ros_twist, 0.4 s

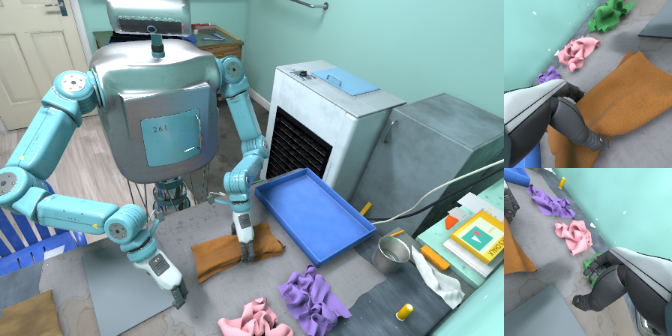R 568 -182 97, -1 0 -100, 94 34 -1, 45, tips 15 17 124, 21 77 125, 4 77 125. L 490 71 21, -12 2 -99, -99 11 12, 82, tips 15 1 125, 21 -96 126, 4 -96 126. Base. Camera 945 -253 814, -62 46 -64, 53 84 9

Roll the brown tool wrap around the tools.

right_twist: {linear: {x: 0.000, y: 0.000, z: 0.000}, angular: {x: 0.00, y: 0.00, z: 0.00}}
right_gripper: {position: 0.046}
right_thumb: {thumb_x: 0.000, thumb_y: 0.000, thumb_z: 0.000}
right_index: {index_x: 0.000, index_y: 0.000, index_z: 0.000}
right_middle: {middle_x: 0.000, middle_y: 0.000, middle_z: 0.000}
left_twist: {linear: {x: 0.002, y: -0.001, z: 0.012}, angular: {x: 0.02, y: 0.27, z: 0.00}}
left_gripper: {position: 0.077}
left_thumb: {thumb_x: 0.000, thumb_y: 0.000, thumb_z: 0.000}
left_index: {index_x: 0.000, index_y: 0.000, index_z: 0.000}
left_middle: {middle_x: 0.003, middle_y: 0.003, middle_z: 0.000}
cmd_vel: {linear: {x: 0.000, y: 0.000}, angular: {z: 0.000}}
